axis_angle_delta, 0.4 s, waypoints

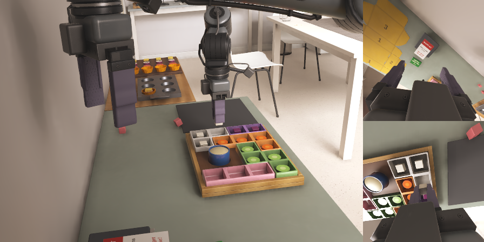R 25 -211 85, 0 0 -100, -26 -97 0, 20. L 394 187 337, 5 4 -100, 22 -98 -3, 94. Base. Camera 462 658 517, -32 -86 -41, -93 37 -7

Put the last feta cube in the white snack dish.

right position: 0.1 0.1 -1.6; rotation: -0.06 0.22 -0.97 0.2; gripper: 1.8
left position: 0.0 0.0 0.0; rotation: -1.00 0.09 -0.02 0.1
base: 0.0 0.0 0.0
